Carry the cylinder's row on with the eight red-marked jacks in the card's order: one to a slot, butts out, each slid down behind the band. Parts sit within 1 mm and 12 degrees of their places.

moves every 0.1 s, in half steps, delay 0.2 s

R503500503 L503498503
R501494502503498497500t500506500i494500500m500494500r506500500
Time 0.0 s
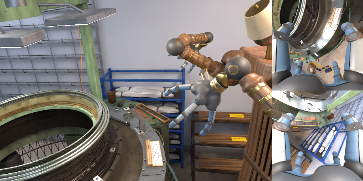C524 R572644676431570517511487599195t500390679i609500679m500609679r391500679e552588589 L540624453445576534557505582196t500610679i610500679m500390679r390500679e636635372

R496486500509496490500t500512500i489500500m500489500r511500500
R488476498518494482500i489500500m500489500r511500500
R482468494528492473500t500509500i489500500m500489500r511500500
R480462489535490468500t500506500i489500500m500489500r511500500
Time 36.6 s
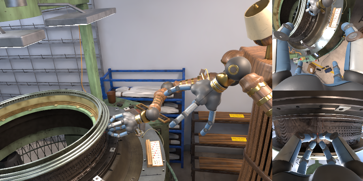C524 R442696536406533502475434429023t500480679i519500679m498523680r476502680e544678633 L540624453445576534557505582196t500610679i610500679m500390679r390500679e637635372

R529498503
R549498504499498498500m500499500r501500500
R550496512504488490500e510490535
R541494520510478483500e511468554
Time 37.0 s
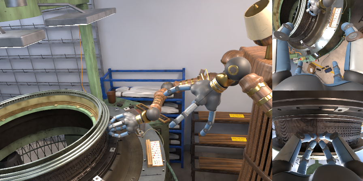C524 R444696535406534501475434429021t500480679i519500679m500521679r479500679e545678633 L540625452445576534557504582196t500610679i610500679m500390679r390500679e637635372

R535494522511472480500e515464557
R533496523511472478500e517462556
R533496523512472478500e516454554
R534498520512470478500e516452550
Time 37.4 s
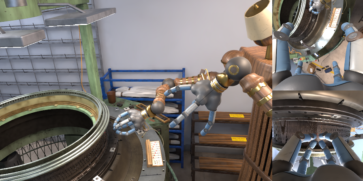C524 R454696537410543491479441422020t500480679i519500679m500520679r480500679e548674644 L540624453445576534557504582196t500610679i610500679m500390679r390500679e636635372

R534498520513470479500e516450545
R534496520514470481500
R534498520514470481500
R533498521514470481500
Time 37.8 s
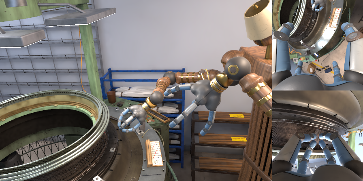C524 R462697541422558478489451413020t500480679i519500679m500520679r480500679e552664655 L540624453445576534557504582196t500610679i610500679m500390679r390500679e636636372

R533500521512468482500
R535502522512468482500
R535504522513468484500
R534504520512468486500
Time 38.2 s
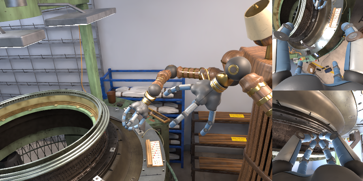C524 R469697545437570468504462408020t500480679i519500679m500520679r480500679e556654663 L540624453445576534557504582196t500610679i610500679m500390679r390500679e636636372

R536506520512466486500
R536506520510466487500e511482515
R536508520508466488500e510490513
R536512520508464488500e506500508
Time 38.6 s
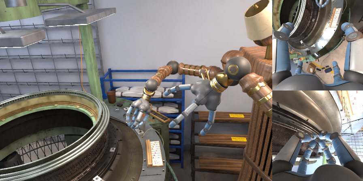C524 R478699549453580462523469408020t500480679i519500679m500520679r480500679e559648668 L540624453445576534557504582196t500610679i610500679m500390679r390500679e636636372

R536512520506464489500
R536512520504466490500
R536514520504466490500
R538516519504464490500
